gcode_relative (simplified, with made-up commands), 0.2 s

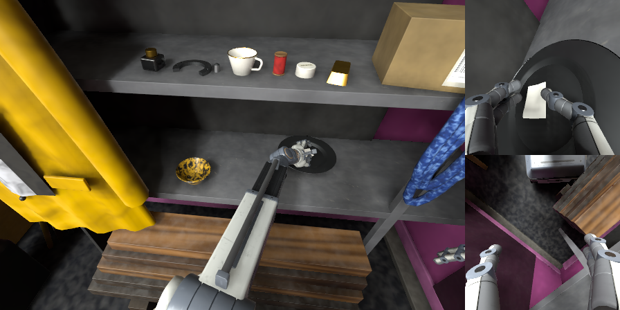R 572 -128 849, 0 0 -100, 0 100 0, 126, tips 0 -75 146, 12 74 147, -12 74 147. L 755 452 723, 88 5 -48, -32 -67 -66, 30, tips 0 6 144, 12 -41 146, -12 -41 146. Camera 14 66 1415, 46 58 -67, 78 -63 0

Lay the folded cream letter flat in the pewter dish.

T2 G91 G1 X-4.5 Y-8.6 Z3.1 A-1.9 B1.3 C0.0 S29.7
